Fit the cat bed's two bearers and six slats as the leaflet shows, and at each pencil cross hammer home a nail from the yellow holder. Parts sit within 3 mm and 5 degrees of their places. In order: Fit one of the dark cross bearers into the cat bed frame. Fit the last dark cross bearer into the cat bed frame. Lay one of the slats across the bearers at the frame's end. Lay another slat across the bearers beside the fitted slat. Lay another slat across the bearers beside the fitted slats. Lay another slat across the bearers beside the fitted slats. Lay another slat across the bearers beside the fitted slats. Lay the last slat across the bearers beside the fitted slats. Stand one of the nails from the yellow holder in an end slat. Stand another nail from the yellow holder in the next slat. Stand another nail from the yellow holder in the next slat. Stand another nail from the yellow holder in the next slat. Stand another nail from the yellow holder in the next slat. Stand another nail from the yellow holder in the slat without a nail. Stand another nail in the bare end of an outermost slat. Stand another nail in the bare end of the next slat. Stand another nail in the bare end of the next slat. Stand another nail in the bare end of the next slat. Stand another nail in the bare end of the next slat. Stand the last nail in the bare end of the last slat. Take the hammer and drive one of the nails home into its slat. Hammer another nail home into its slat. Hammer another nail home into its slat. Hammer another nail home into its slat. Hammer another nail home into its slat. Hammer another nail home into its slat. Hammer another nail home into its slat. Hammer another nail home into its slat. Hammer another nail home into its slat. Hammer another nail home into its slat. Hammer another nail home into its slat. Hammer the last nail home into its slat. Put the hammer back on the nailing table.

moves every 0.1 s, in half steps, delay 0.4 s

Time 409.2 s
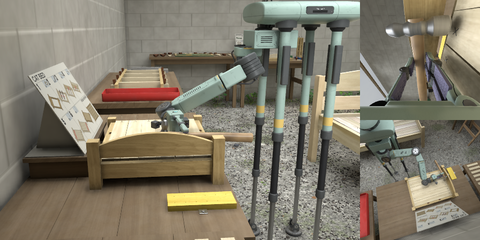C515 R506587517527505404497600504024e570541582

R588364492497500542500
R548444493498500514500
R421626512506502460500
R425610512505502468500
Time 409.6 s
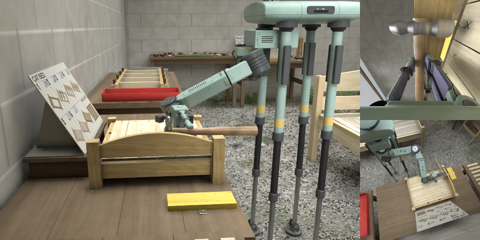C515 R507587517526506404499600506024e571540582

R545422497496500524500
R593366488498500536500
R496514501501498492500
R405650513503500456500
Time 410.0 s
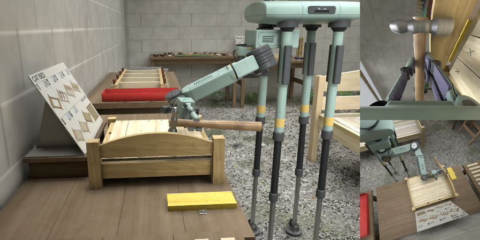C515 R510583516525509404494600507022e575537582

R467544507498500489500
R584366493495502542500
R560410493500502522500
R438602508507502467500
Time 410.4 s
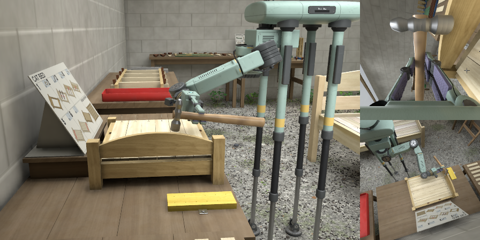C515 R516576516525510404487599507022e581533582

R409638512
R524456500496500515500e542476501
R595358491499504542500e634418501
R519474497499500504500
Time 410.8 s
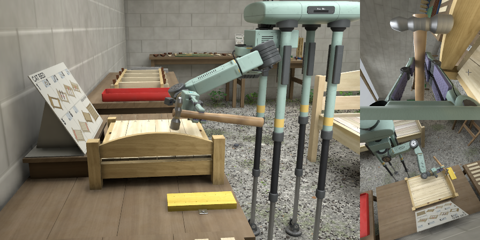C515 R519570516526508404483598504022e584530583

R411644512503500456500
R444582509500500478500
R572382493494500538500
R578390492499500530500
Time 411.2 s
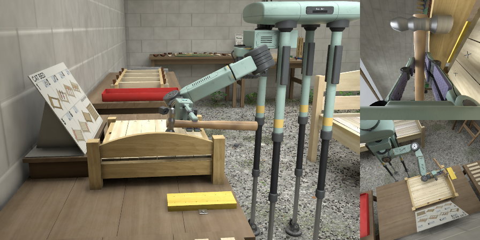C515 R516573516524510403484598506022e584531582

R467556505501500480500
R405646513501500456500
R491504503496500499500
R592360492499502542500
